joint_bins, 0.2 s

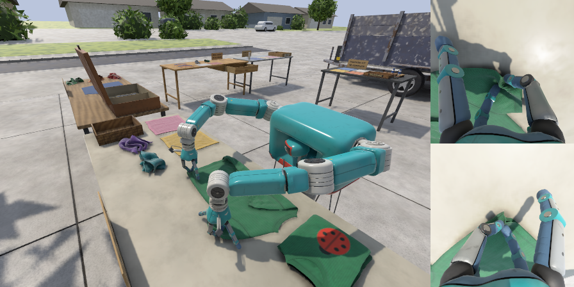R joints 99 47 -90 68 -75 81 32, 592 -227 32, 0 1 -100, -99 -13 0, 0, tips 0 -5 125, 75 0 122, 0 6 124, -75 0 122. L joints 101 25 -96 41 -68 81 51, 630 137 13, 0 0 -100, 95 30 0, 14, tips 0 13 123, 92 0 112, 0 -14 123, -96 0 108. Torso joints 298. Base. Camera 861 562 640, -40 -78 -49, -89 46 -1

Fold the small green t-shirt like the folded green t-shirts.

128 128 128 128 128 128 128 0 128 128 128 128 128 128 128 128 128 128 128 128 129 130 128 134 128 127 132 13 128 125 128 128 128 128 128 130 128 128 128 128 128 128 128 128
